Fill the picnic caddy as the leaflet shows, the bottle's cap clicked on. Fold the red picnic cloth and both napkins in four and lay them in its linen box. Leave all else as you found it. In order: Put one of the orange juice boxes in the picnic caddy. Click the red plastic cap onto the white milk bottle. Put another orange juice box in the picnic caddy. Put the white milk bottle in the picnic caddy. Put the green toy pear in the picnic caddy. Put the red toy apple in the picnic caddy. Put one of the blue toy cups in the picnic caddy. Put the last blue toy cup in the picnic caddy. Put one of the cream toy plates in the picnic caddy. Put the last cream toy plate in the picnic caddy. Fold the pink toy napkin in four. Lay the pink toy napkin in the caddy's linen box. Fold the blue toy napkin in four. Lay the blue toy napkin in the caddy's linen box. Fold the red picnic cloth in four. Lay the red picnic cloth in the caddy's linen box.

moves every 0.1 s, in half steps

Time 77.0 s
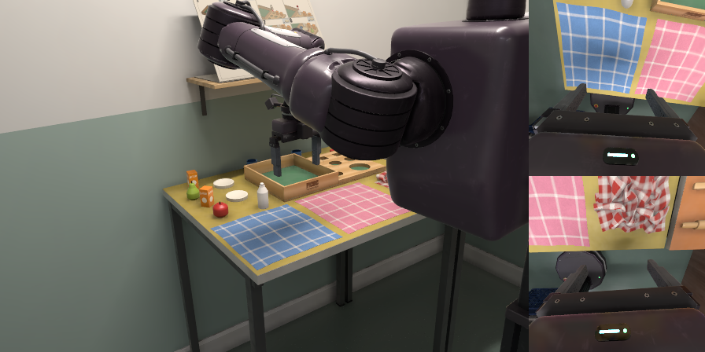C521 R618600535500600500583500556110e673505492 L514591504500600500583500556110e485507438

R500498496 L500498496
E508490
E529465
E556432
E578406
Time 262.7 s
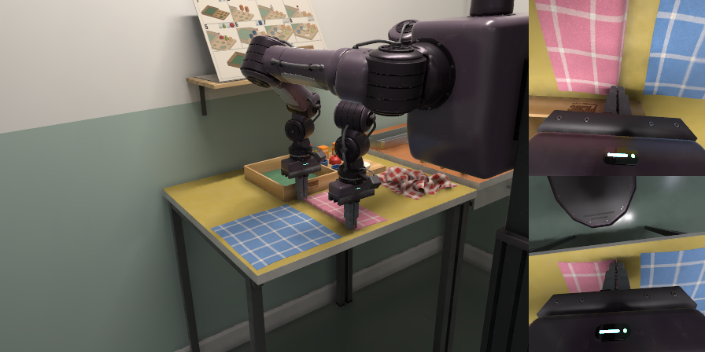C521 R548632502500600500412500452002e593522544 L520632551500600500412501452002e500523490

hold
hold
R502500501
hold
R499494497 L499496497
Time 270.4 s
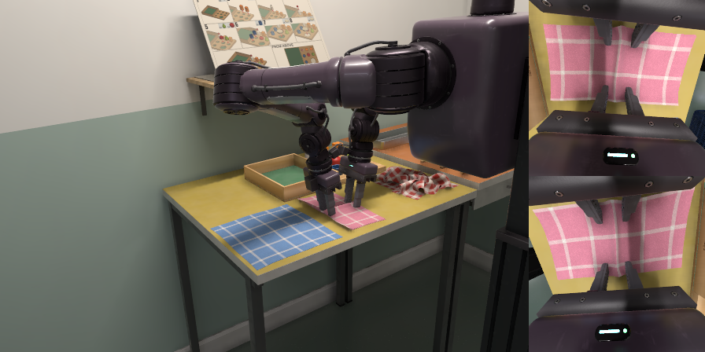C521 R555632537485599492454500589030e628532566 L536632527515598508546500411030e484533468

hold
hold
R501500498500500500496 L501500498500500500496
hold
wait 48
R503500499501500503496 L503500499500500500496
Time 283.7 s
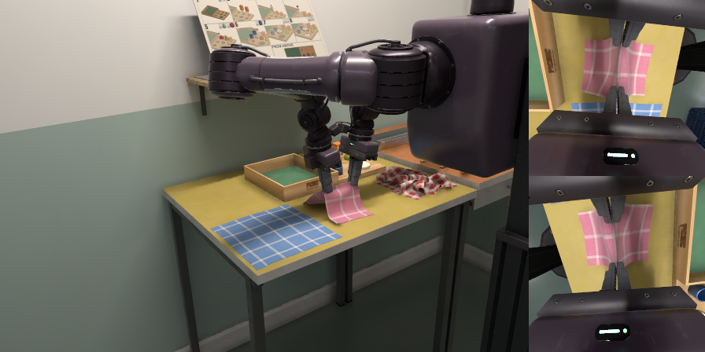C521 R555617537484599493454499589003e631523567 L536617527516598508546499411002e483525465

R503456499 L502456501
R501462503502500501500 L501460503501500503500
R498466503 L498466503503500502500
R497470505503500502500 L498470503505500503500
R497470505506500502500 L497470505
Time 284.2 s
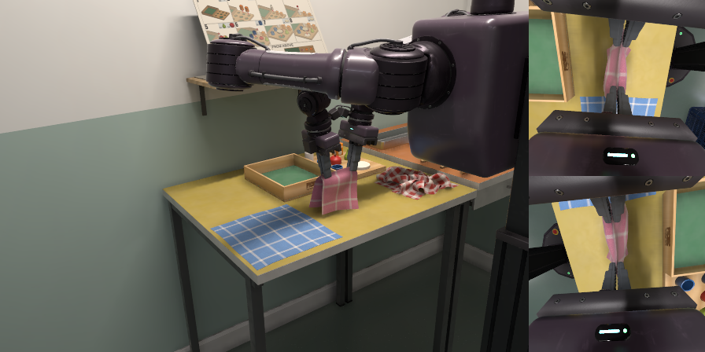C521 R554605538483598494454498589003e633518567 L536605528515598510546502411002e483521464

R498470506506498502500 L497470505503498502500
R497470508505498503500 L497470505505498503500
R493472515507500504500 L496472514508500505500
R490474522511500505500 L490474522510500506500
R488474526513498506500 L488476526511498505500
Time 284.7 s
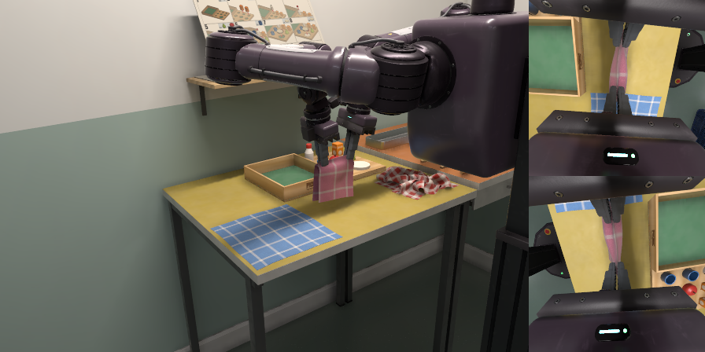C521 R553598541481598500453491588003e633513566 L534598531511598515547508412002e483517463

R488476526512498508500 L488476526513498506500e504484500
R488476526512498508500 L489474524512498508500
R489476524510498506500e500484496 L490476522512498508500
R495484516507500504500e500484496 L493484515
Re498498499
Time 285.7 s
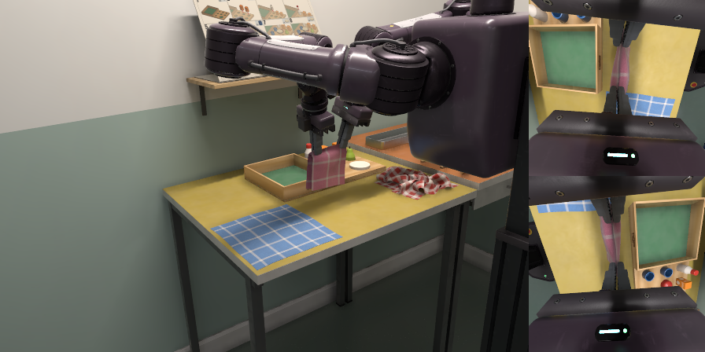C521 R549592548475596510453479586003e634509566 L530592538506596526547520414002e483514462

hold
hold
hold
hold
hold
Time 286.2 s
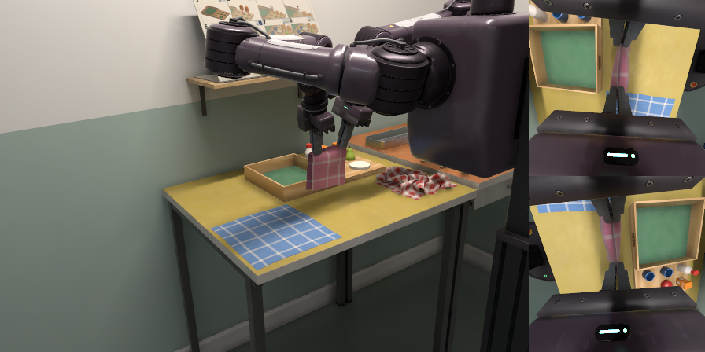C521 R549592548475596510453479586003e634509566 L530592538506596526547520414002e483514462

hold
hold
hold
hold
hold
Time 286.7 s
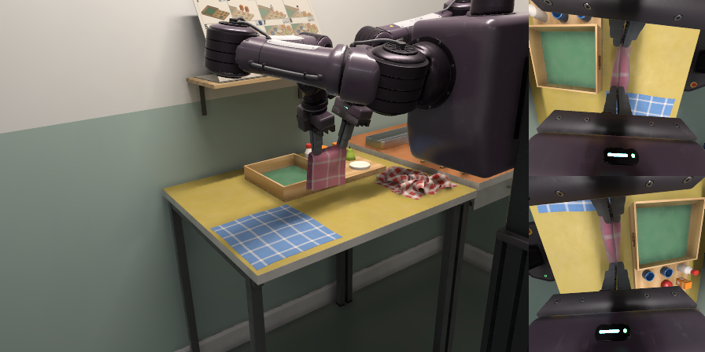C521 R549592548475596510453479586003e634509566 L530592538506596526547520414002e483514462

hold
hold
R499498502502500501500 L499498502502500501500
R488498523510500504500 L488498523508500505500
R477496547515498507500 L475496546516498508500
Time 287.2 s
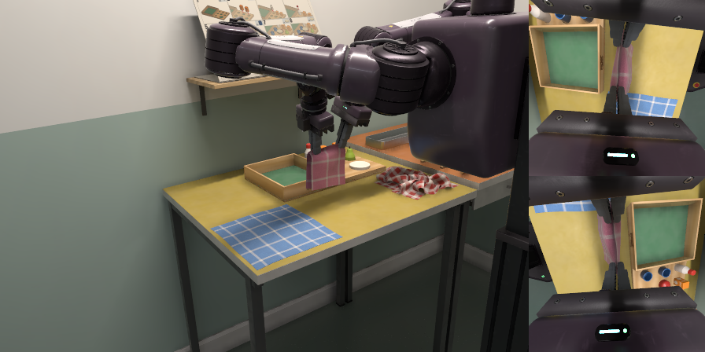C521 R548592550474596513453476585003e634509565 L529592540504596528547523415002e483514462

R471496557517498511500 L473496554518498509500
R471496557519498512500 L473496557517498511500
R473496557520498510500e492498497 L473496557519498512500
R472494555520498510500e494500498 L472494555520498510500
R472494555519498512500e496504500 L471494553520498510500
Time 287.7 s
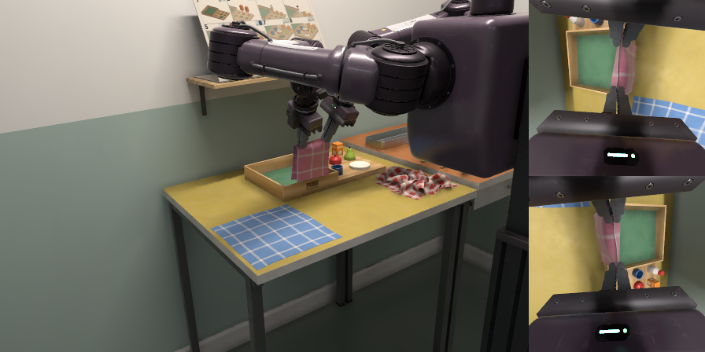C521 R540591565466590526454460579003e633509565 L522591555495590542546540420002e484516465

R471496557517498511500e493506500 L470496554519498512500
R468498561519498512500e490510501 L468498561517498511500
R465500563519500512500e486514500 L465500566518500509500
R462502566517500511500e481518500 L464500565520500510500
R461500565519500512500e479516499 L461500565520500510500
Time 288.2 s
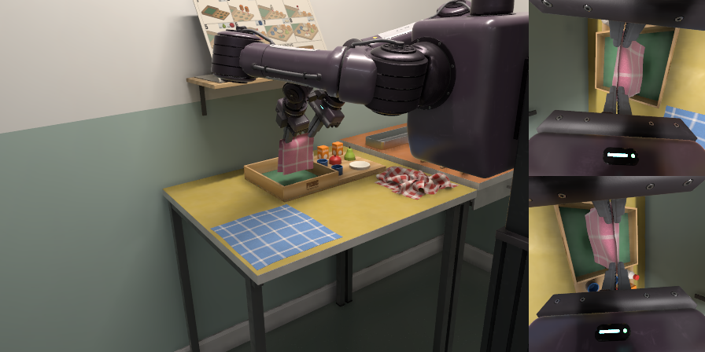C521 R530591582456581540458443571003e630512565 L512591572486581557542556429002e485518469

R464500565519500512500e479516499 L461500565519500512500
R464500565519500512500e478518498 L464500565519500512500
R462500566519500512500 L464500565520500510500
R464502565517500511500 L464500565518500509500e514518526
R469510552512500508500 L471508553512500508500e518512531
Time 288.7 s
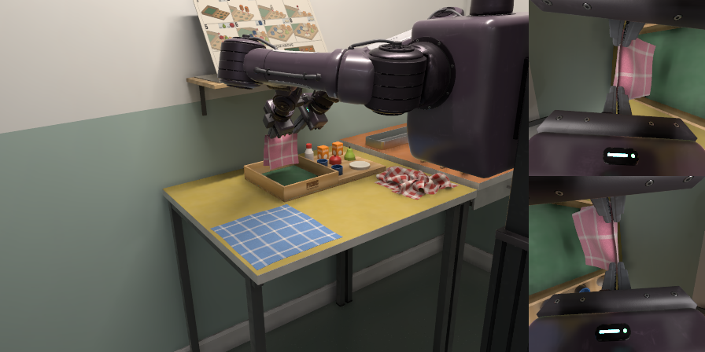C521 R518592603448567553465427558003e624516564 L499592592478568570535573441002e488522475

R478516538507500504500 L480516539507500504500
R481520533505500503500 L483520534506500502500
R482520531505500503500 L483522530505502503500
R490520520 L488520519
R500522504 L498520506
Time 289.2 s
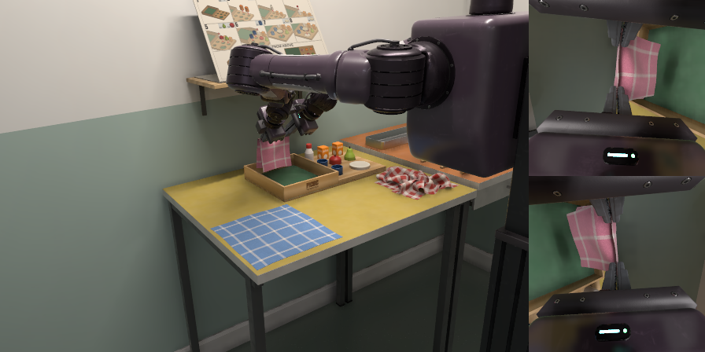C521 R512598613447563556467423555003e619523563 L494598602477564573532576444002e492527481

R501522498 L502520501
R502522497 L502522497
R505522492497500501500 L506524490498500499500
R511522486494500498500 L510522485495498497500
R514520483495500497500 L512520481493498496500
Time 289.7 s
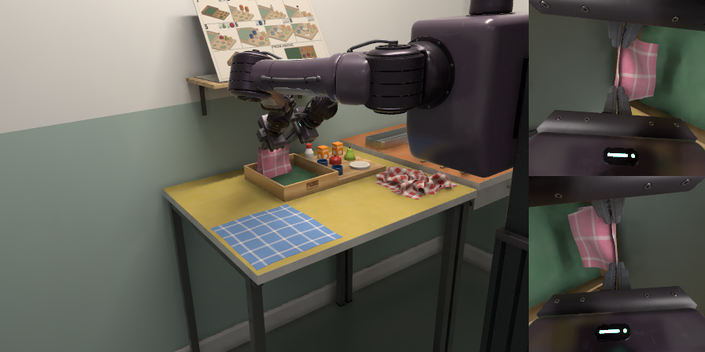C521 R513605611447565555467425557003e618526563 L495605600477565572534575443002e492530481

R513520480495500497500 L513520480495500497500
R516520475493500496500e496504500 L515520476495500497500
R517522473493500496500e498502499 L516522472493500496500e499502502
R517522473493500496500 L517522470493500496500
R518524471493500496500 L517522473495500497500
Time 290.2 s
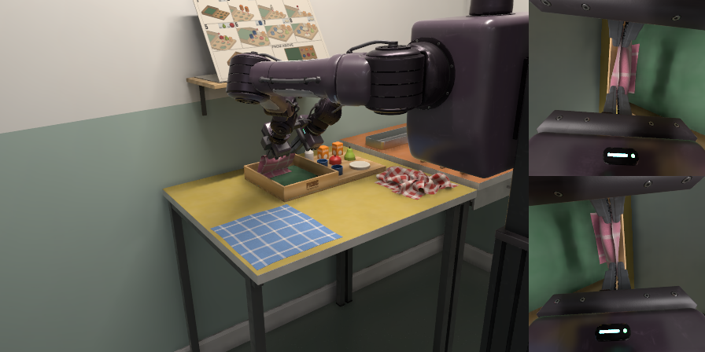C521 R516611606449569551464429560003e619527563 L498611595479570569536571439002e491530480

R518522471495500497500 L518522471493500496500
R518522471495500497500 L517522473492500497500
R516522475493500496500 L516520475492500497500
R514520478493500496500 L515520476493500496500
R514518478492500497500 L514520478493500496500
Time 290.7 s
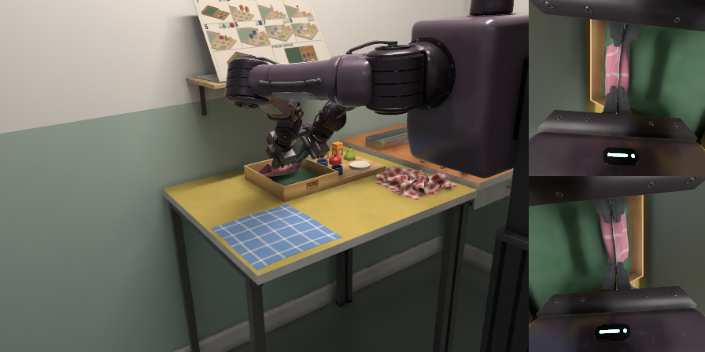C521 R520617599452574547462434565003e621529564 L502617588482575564539565435002e490532478

R514518478493500496500 L514520478493500496500
R514518478493500496500 L514518478495500497500
R514518478493500496500 L513518480495500497500
R514520478493500496500e496506500 L511520479493500496500
R514520478493500496500e496506500 L514518478493500496500
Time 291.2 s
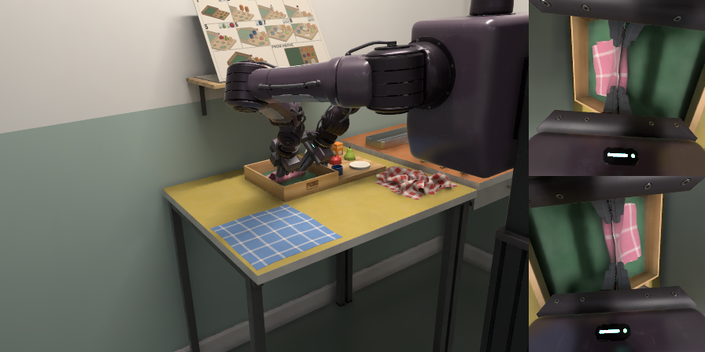C521 R524623593455579542459440569003e622531564 L506623582485579559541560431002e489534477

R513518480493500496500e496506500 L514518478492500497500
R512516481493500496500 L513516480490500496500
R512514481492500497500 L512514481492500495500
R512514481492500497500 L511514483493500496500e505498508
R509506489495500497500 L506508490e505496508
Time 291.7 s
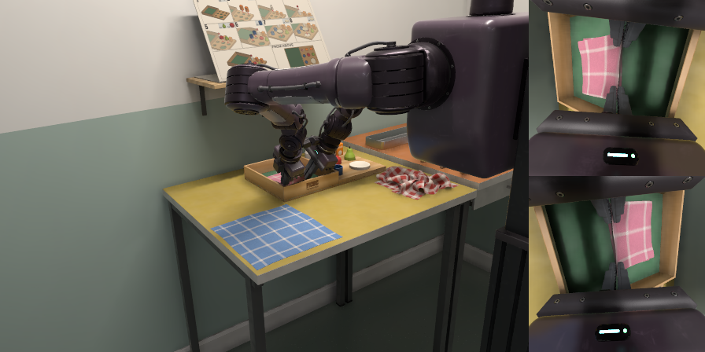C521 R527628587458584536457447573003e622532564 L509629576489584553544552427002e490535478

R504500498 Le504504505
L502500497498500499500
R501500498
hold
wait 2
R501498498500500500510 L501500498500500500511
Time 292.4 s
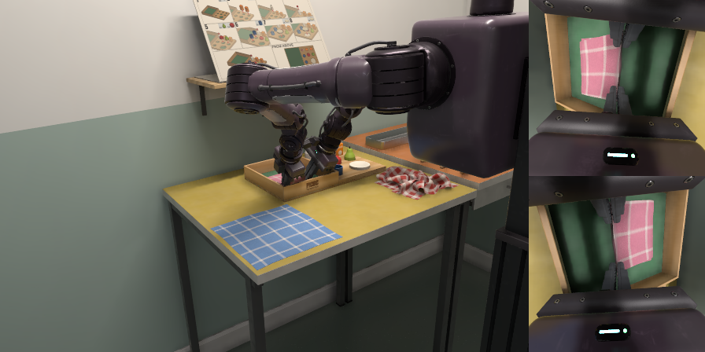C521 R527629587459584535456448574003e622532564 L509629576489585552544551426002e490535478

hold
hold
hold
hold
hold
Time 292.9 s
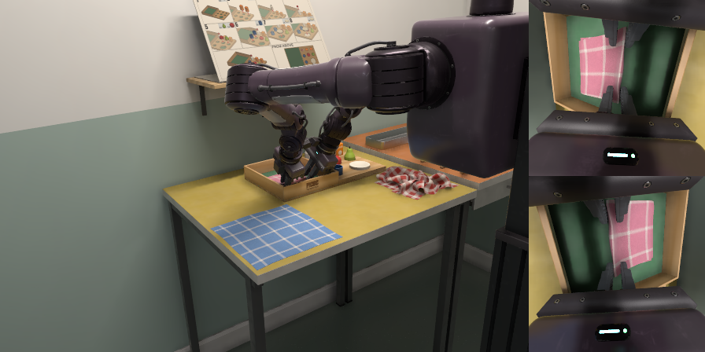C521 R527629587459584535456448574013e621532564 L509629576489585552544551426013e490535478

R504496498500500500507 L503496499500500500507
R504496498498500499500 L503494499498500499500
R504496498497500498500 L502494497496500500500
R502494497495500497500 L503494495494500498500
R503492495493500496500 L506494494493500496500
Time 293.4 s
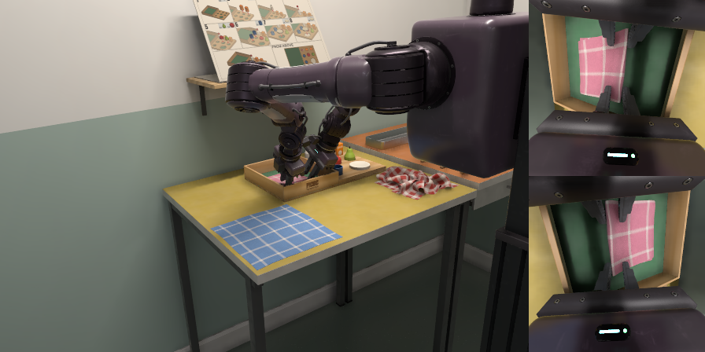C521 R528628586461586532455452575020e621532564 L510628576491587549545548424020e490535478

R504494493493500496500 L503494495493500496500
R504496493490500496500 L503494495492500495500
R508496488487500494500 L508496488487500491500
R511498486483500489500 L511498483483500489500
R511498483481500488500 L511498483482500491500
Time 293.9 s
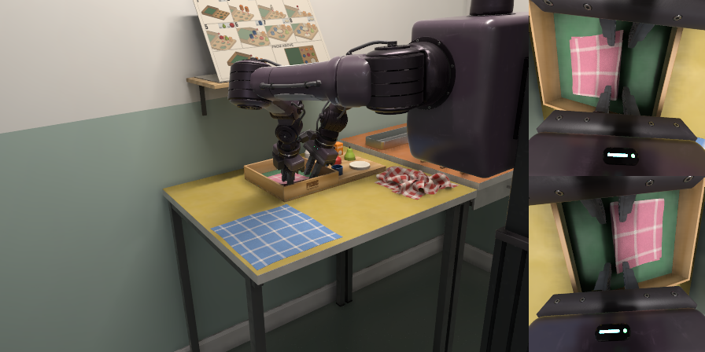C521 R529627584467592521452464580020e620531564 L511627573497592538548535419020e491534480

R511498483483500489500 L511498483482500491500
R512498481483500489500 L511496483481500488500
R512494481482500491500 L511492483483500489500
R509478487487500494500 L509478487489500495500
R506464494495500497500 L505466492494500498500
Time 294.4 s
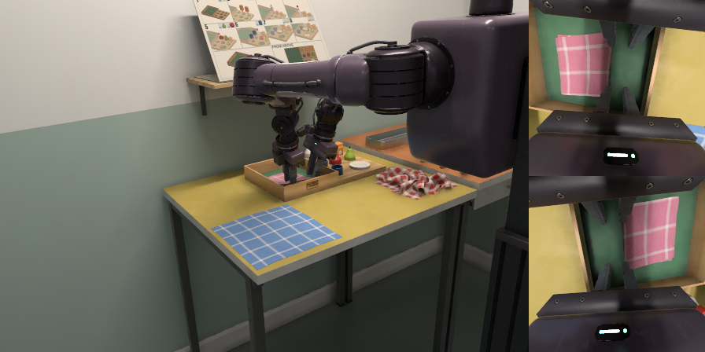C521 R531624580475596508450480584020e618530563 L513624570505597525550520416020e493532483

R506458494497500498500 L504458493495500497500
R507456493497500498500e497474498 L505458492e501474503
R510456485 L510456485
R515456476 L513456475
R517454473 L517454473
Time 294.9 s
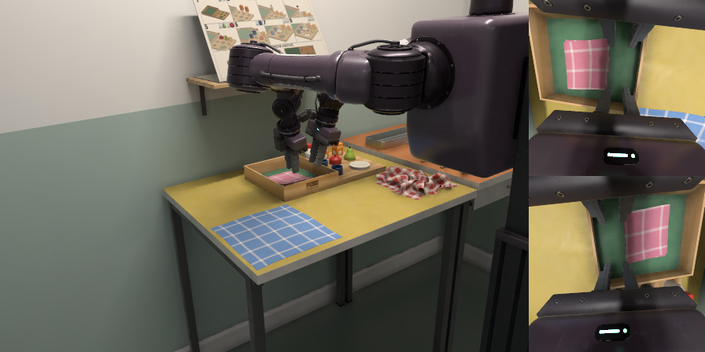C521 R533614577476597507450482585020e621523564 L515614566506597524550518415020e492525481

R515458476 L515458476
R509476487 L509474487
R505494496
hold
hold
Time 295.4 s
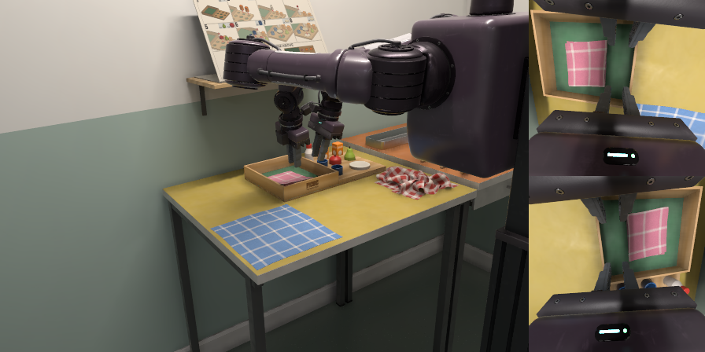C521 R535608574476597506450482585020e623520564 L517608563506597524550517415020e490523478

B500501500
B500507500
B500517500
B500529500
B499539500
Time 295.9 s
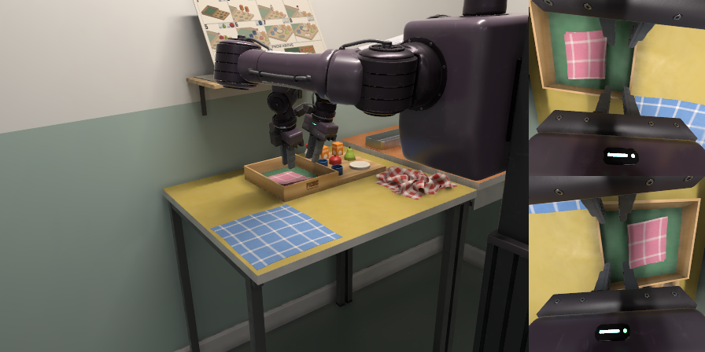C521 R528608570476597506450482585020e617520561 L510608559506597523550517415020e484523475

B499548500
B499553500
B500556500
B500557500
B500556500
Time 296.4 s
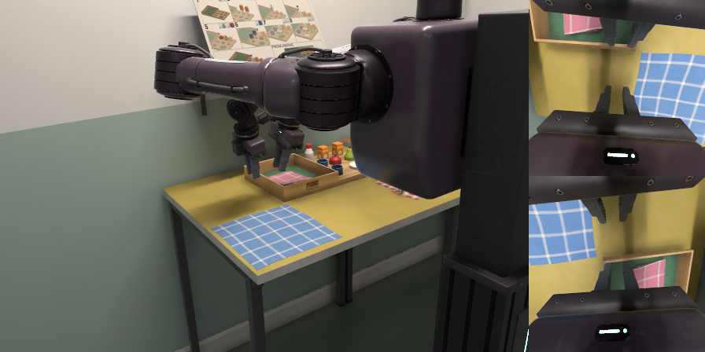C521 R501608553476597506450482585020e592520545 L483608543506597524550517415020e459523459

R501498498 B499552500
B499547500
B500538500
B500528500
B500517500
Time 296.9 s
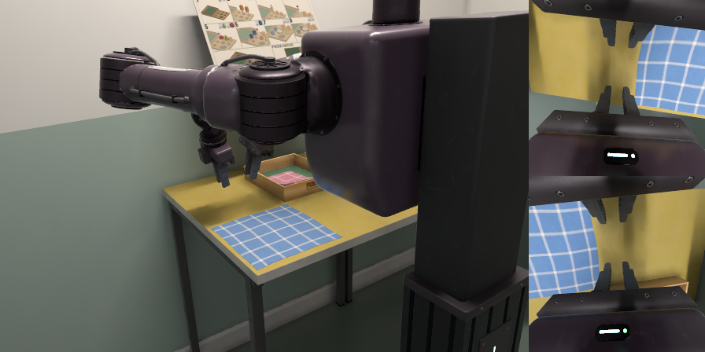C521 R483608542476597507450482585020e572520533 L465608532507597524550518415020e439523447

hold
hold
hold
hold
hold
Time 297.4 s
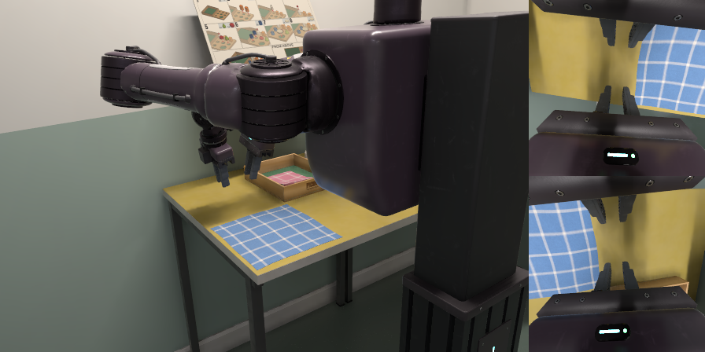C521 R483608542476597506450482585020e571520532 L465608532506597524550518415020e437523446

hold
hold
hold
R508498495500498500504 L504498498500502500504
R527500479498490496500 L504500493496510500500
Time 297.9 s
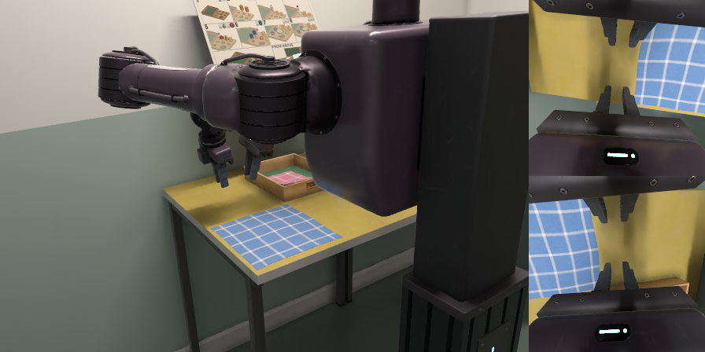C521 R483608542476597506449482584020e571520532 L464608531506597524550517415020e437523446

R548502462495480492508 L506502487491520499509
R558504454494476491500 L508504484488524500500
R558504454491476492509 L508504484488524500504
R558504454492476490500 L507504485489524498500
R558504454492474490504e521494504 L505504484488524497505
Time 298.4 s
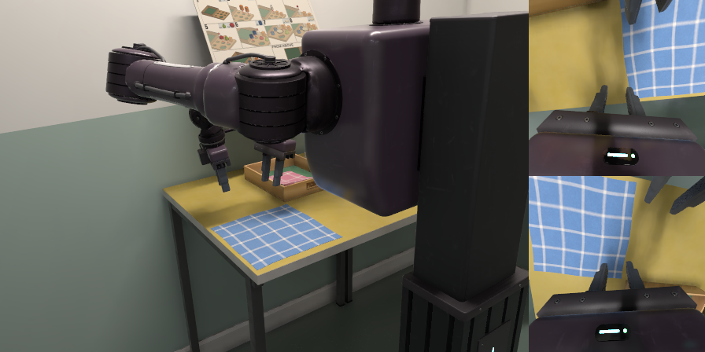C521 R497609530484599496431492572033e580519535 L466610528512599512530508405033e440522450

R558504454494476491500e524490503 L505504484487524499500
R556504453494476491500 L507502485490524501500
R541506455497472493500 L511504490494526501500
R524508456500470496500 L513508494499528502500
R512510455502470497500 L514510497502530504500
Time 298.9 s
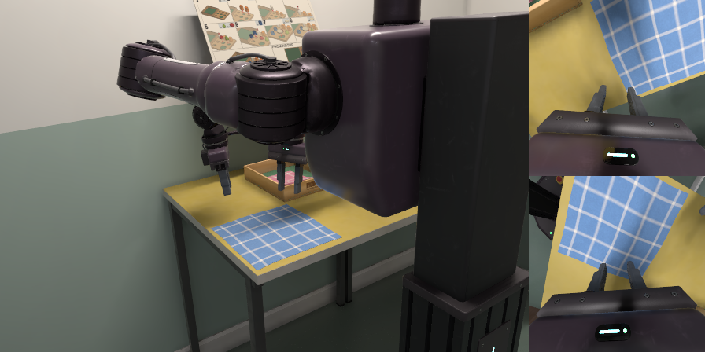C521 R510612517493599490413499550037e584517535 L468612525513599501503501400038e444521454

R506510457504470498500 L515510498502530504500
R506510457503470499500 L517508499502530504500
R506508457504468500500 L517508499501530506500
R505508458504468500500 L515508498501530506500
R505510458506470499500 L516508501502530504500e518492516
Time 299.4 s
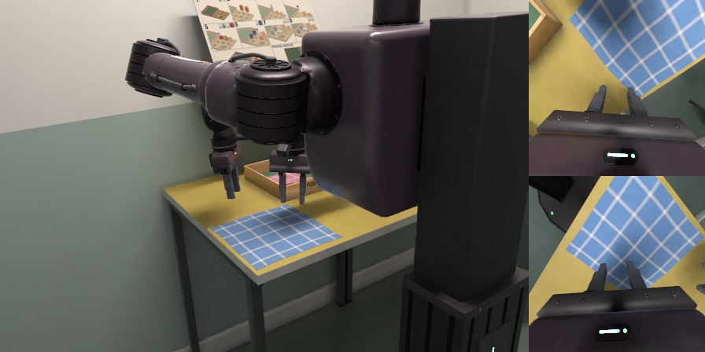C521 R511615505496600492402498522037e578517534 L472615525509600499474502404038e447520458

R505510458506470499500 L514508500502528504500
R505510458503468499500e470496491 L515508498502528504500
R506510457503468499500e471492489 L515510498502530504500
R505508458504470500500e470498488 L517508499502530504500
R504508457504470500500 L517508499502530504500
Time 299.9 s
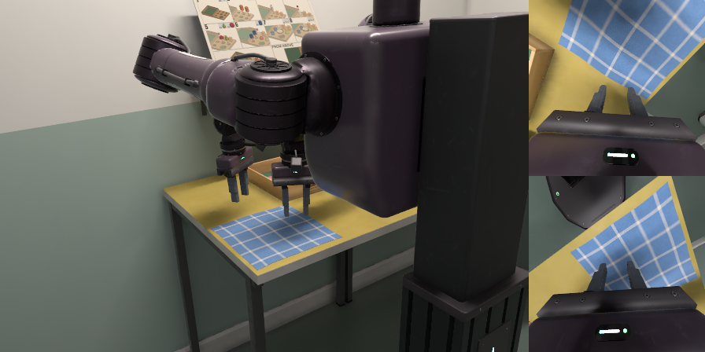C521 R512618494499600495400498492037e570516532 L477617526505600499447502415038e451518461

R504508457504470500500 L514508500502530504500
R506510457506468499500 L515510498500530504500
R505510458506468499500 L516508501501530506500
R505512463503472499500 L516508501502530504500
R503518466503474499500 L514510500502528504500
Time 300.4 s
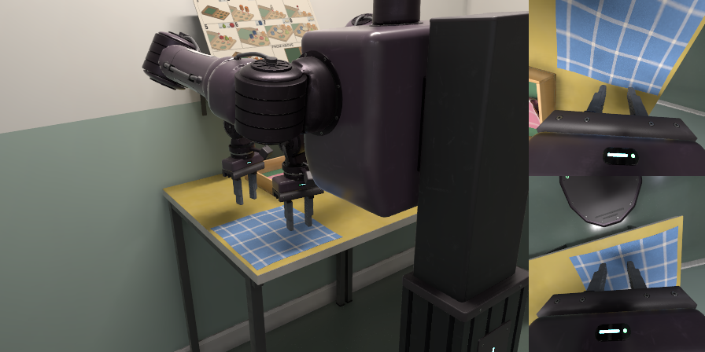C521 R513621483500600499407500463037e561516528 L480620526501600500425500434038e455518464

R499526476502478501500 L513520501501524503500
R495530485500482500500 L512530503500520500500
R495532492500484500500 L511536505500518500500
R496532491500486500500 L510536504500516500500
R498526492 L506530502
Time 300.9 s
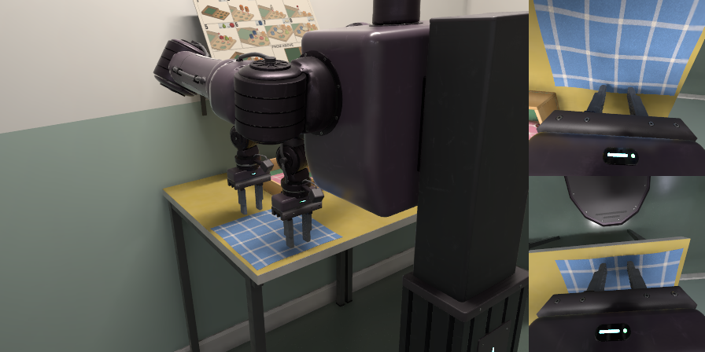C521 R512629480500600500414500449037e555521525 L483629527500600500415500448038e459521467

R502520497 L503524499
R501514498 L501516498
R500508500 L501508498
R501504498 L499504497
R501504498 L499504497
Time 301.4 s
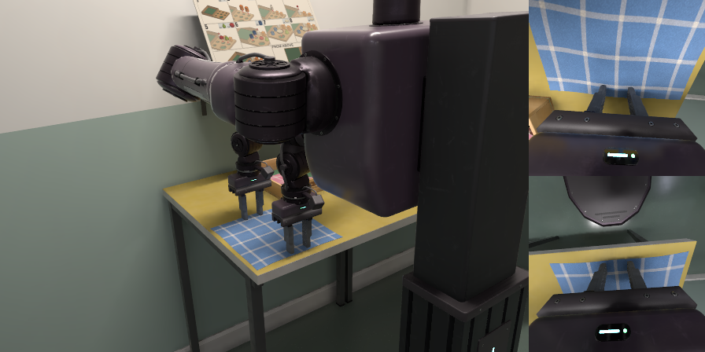C521 R512633479500600500414500449037e554523524 L483633528500600500414500448038e459524468

hold
L502502497500502500500
hold
L501502498500500500500
R503500499500500500495 L501502498500500500494
hold
L501502498500500500494
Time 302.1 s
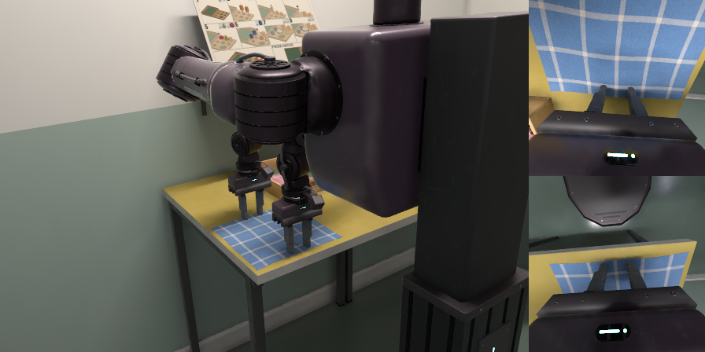C521 R512633479500600500414500449037e554524524 L483633528500600500414500449038e459524468

hold
hold
L502502497500500500497
hold
hold
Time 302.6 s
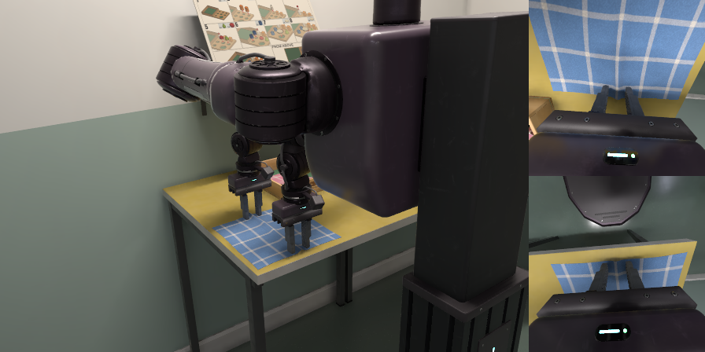C521 R512633479500600500414500449032e554524524 L483633528500600500414500449030e459524468

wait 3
L500502496500500500503
hold
hold
L501502498
L501502498500500500497
hold
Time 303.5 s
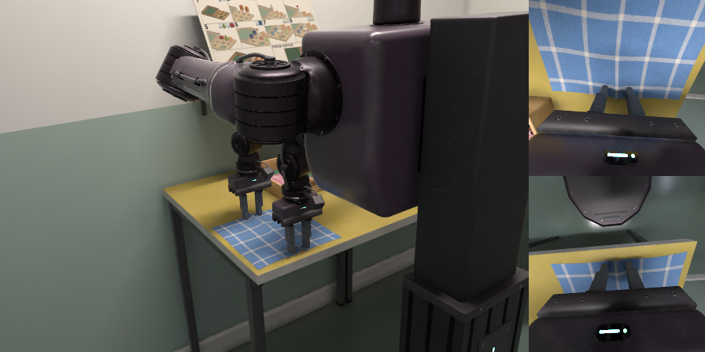C521 R512633479500600500414500449032e554524524 L483633528500600500414500449033e459524468

hold
L501502498498500499509
hold
L502502497500500500500
hold
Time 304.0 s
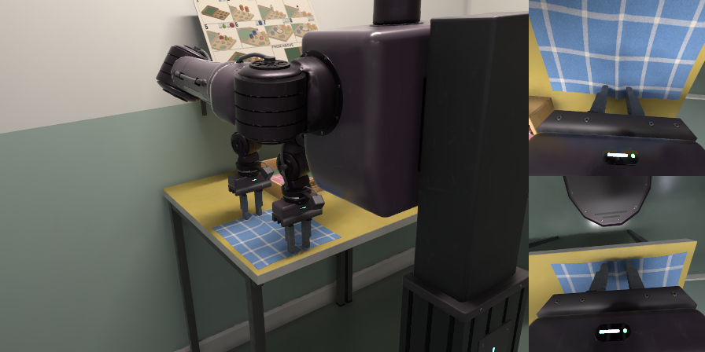C521 R512633479500600500414500449032e554524524 L483633528500600500414500449032e459524468

hold
hold
R501502498500500500494 L502502497500500500494
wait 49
R501500498500500500493 L499502497500500500494
hold
hold
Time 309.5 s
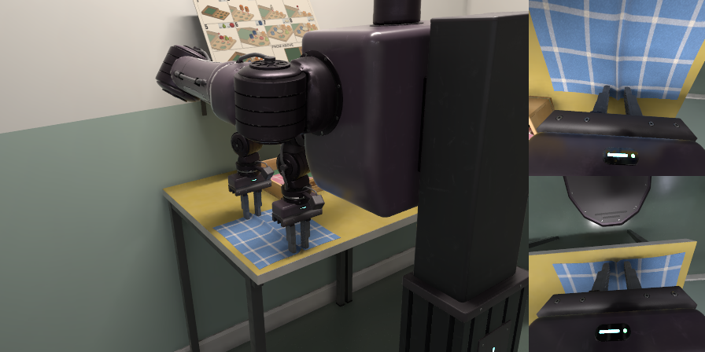C521 R512633479500600500414500449026e554524524 L483633528500600500414500449026e459524468

R501502498500500500504
hold
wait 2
R501500498500500500497
hold
hold
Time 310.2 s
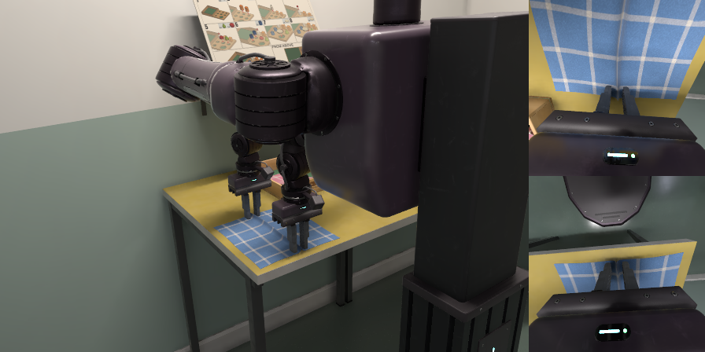C521 R512633479500600500414500449017e554524524 L483633528500600500414500449020e459524468

hold
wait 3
R501502498502500501503
hold
hold
hold
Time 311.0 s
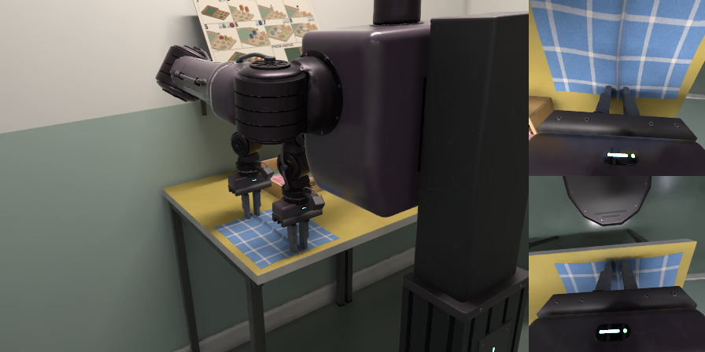C521 R512633479500600500414500449020e554524524 L483633527500600500414500449020e459524468

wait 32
R500502500500500500494 L501502498500500500494
hold
R503502499500500500494
R503502499500500500497
L502502497500500500497
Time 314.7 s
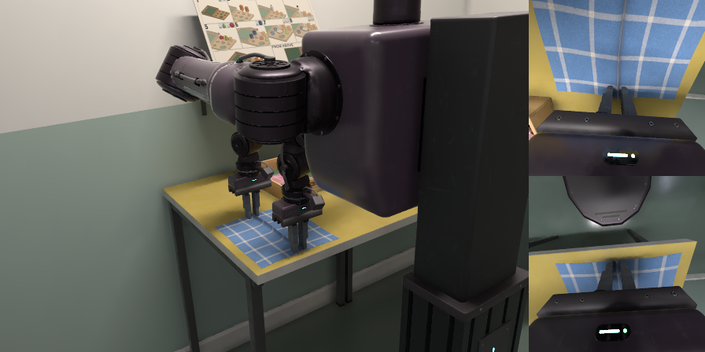C521 R512633479500600500414500449014e554524524 L483633528500600500414500449014e459524468

hold
R501500498500500500496
R501500498500500500509e498494499
hold
hold
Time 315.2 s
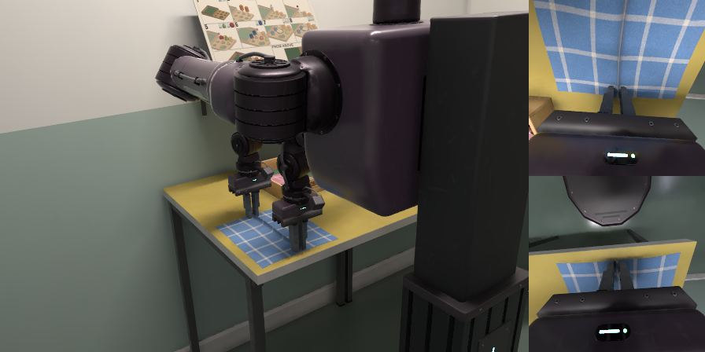C521 R512633479500600500414500449010e554523524 L483633527500600501414500449011e459524468

L501502498498500499503
R500502500500500500495 L501502498498500499495
R500502500500500500494 L502502497500500500494
R503500499500500500494 L501502498500500500495
R503502499500500500494
